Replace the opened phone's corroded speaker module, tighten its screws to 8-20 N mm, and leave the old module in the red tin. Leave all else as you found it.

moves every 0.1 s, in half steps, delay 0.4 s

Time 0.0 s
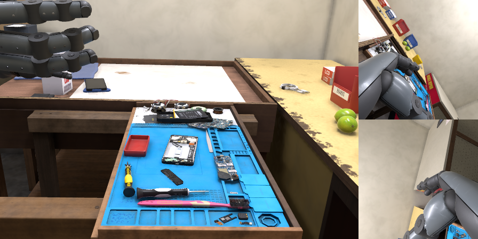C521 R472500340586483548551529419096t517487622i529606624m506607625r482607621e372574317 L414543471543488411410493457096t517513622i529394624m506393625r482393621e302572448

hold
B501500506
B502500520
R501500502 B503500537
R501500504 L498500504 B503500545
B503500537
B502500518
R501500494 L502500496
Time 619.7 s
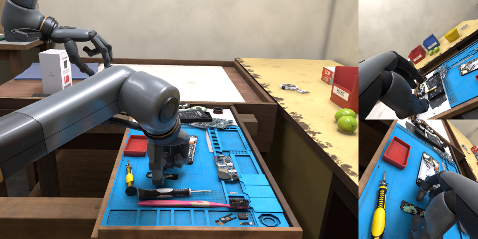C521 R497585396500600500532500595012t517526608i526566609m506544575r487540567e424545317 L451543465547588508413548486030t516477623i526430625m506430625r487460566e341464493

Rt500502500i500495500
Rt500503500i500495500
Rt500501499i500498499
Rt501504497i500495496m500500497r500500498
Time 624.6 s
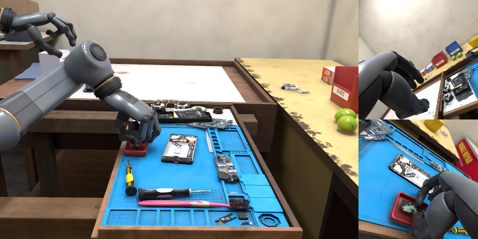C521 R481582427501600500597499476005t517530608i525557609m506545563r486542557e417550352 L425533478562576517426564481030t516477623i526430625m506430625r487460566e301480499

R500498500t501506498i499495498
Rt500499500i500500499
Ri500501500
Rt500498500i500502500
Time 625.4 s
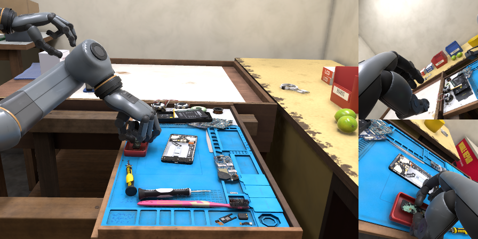C521 R481582427500600500597500476006t517529608i525558609m506545563r486542557e418550352 L425533478562577517426564481030t516477623i526430625m506430625r487460566e301480499

R500498500i500502500m500500501
R500492500
R500480500t500499500i500503500m500500503r500499503
R499466498i500502500m500500504r500499504
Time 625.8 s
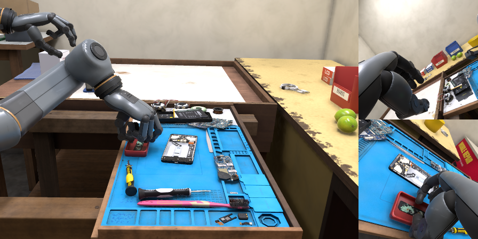C521 R481581427500600500597500476010t517527608i525563609m506544568r487541560e418550352 L425533478562577517426564481030t516477623i526430625m506430625r487460566e301480499

R501452492500494497500t500498500i500503500m500500505r500499505
R505438483501486489500
R509430470502478480500m500500502r500500502
R512430457503468472500m500500501r500500501e515502419
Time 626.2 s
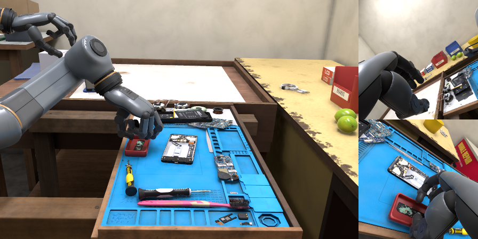C521 R481577427500600500597500476012t517527608i526566609m506544571r487541563e418549352 L425533478562577517426564481030t516477623i526430625m506430625r487460566e301480499

R514432450505462468500m500500501
R514434450505460468500
R514434450504460466500
R514432450504460466500
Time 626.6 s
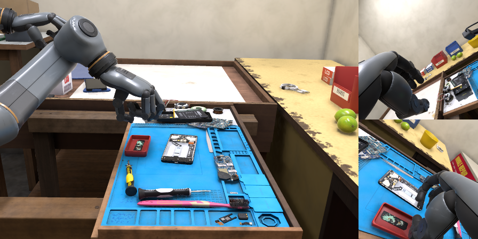C521 R483563421514599503599486492014t517525608i526567609m506544574r487540566e421549342 L425533478562577517426564481030t516477623i526430625m506430625r487460566e301480499

R514434450505462468500
R514438450504462469500e487478403
R512448460503468475500e487476419
R509460470504478482500e488482443
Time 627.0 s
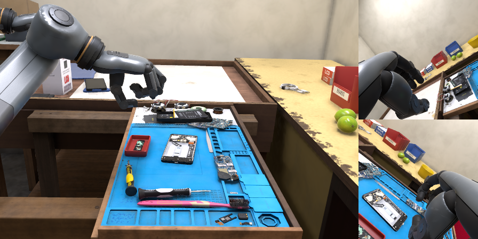C521 R487548411536592514590462521014t517525608i526567609m506544575r487540566e421549320 L425533478562577517426564481030t516477623i526430625m506430625r487460566e301480499

R506476482503486488500
hold
hold
hold
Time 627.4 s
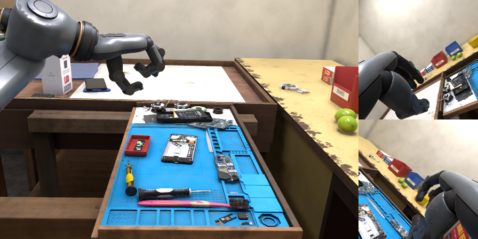C521 R490536402548584526574446539014t517525608i526567609m506544575r487540566e418544303 L425533478562577517426564481030t516477623i526430625m506430625r487460566e301480499

hold
hold
hold
hold
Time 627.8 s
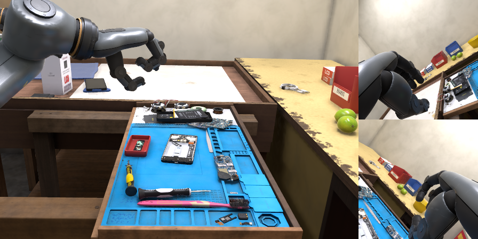C521 R491535401549583527572444541014t517525608i526567609m506544575r487540566e418544301 L425533478562577517426564481030t516477623i526430625m506430625r487460566e301480499

hold
hold
hold
hold
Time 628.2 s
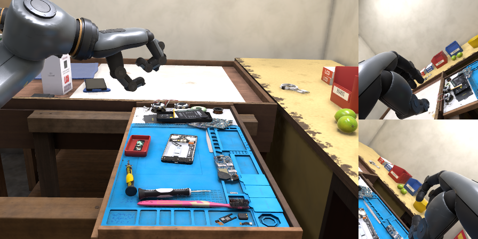C521 R491535401549583527572444540014t517525608i526567609m506544575r487540566e418544301 L425533478562577517426564481030t516477623i526430625m506430625r487460566e301480499

hold
hold
hold
hold
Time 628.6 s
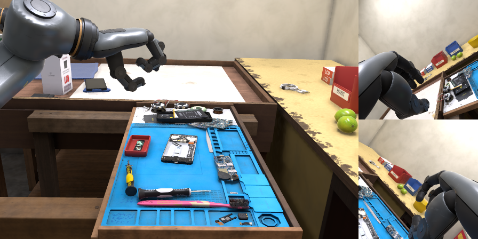C521 R491535401549583527572444540014t517525608i526567609m506544575r487540566e418544301 L425533478562577517426564481030t516477623i526430625m506430625r487460566e301480499

done
